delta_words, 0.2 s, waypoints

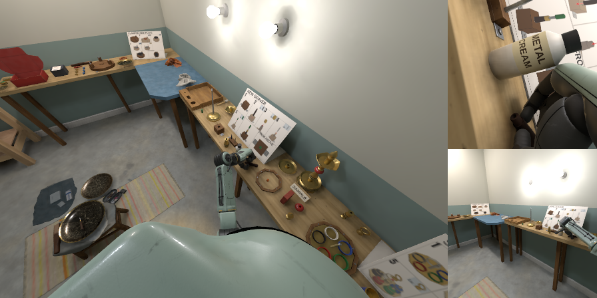R 160 766 514, 55 83 -9, 42 -18 89, 3, tips 21 39 128, 24 69 131, 8 52 81, -13 49 72. Base. Head 41 50. Camera 770, 0 77 64, 100 0 0

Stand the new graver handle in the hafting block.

R up 2 tipaway 0 close 3t503510496i502488494m500500497r500501498
